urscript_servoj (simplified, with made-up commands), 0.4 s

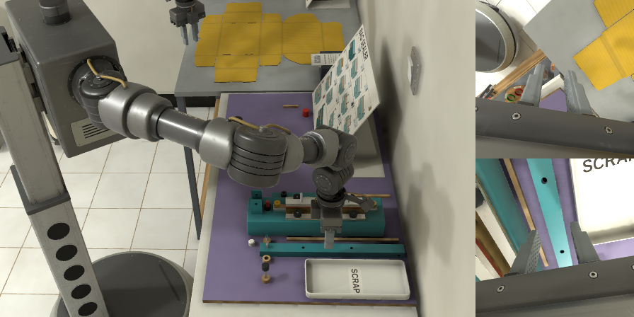R joints 95 66 -121 87 -65 4 143, 459 -554 875, -1 0 -100, -52 -85 0, 42. L joints -60 143 40 107 -54 14 70, 510 340 985, 0 0 -100, 99 11 0, 28. Torso joints 772. Base. Camera -142 -1332 1973, 33 69 -65, 88 -47 -6
right: servoj([1.6659, 1.1472, -2.1069, 1.5269, -1.1275, 0.0616, 2.5035])
right: rq_move(158)
left: servoj([-1.0494, 2.4921, 0.6949, 1.8697, -0.9449, 0.2396, 1.2285])
left: rq_move(189)
set_torso([0.772])
set_base([0.000, 0.000, 0.0000])

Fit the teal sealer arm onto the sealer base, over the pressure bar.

right: servoj([1.5820, 1.1265, -2.1044, 1.4857, -1.0530, 0.0506, 2.5000])
left: servoj([-1.0489, 2.4917, 0.6949, 1.8709, -0.9450, 0.2391, 1.2289])
set_base([0.000, 0.000, 0.0001])
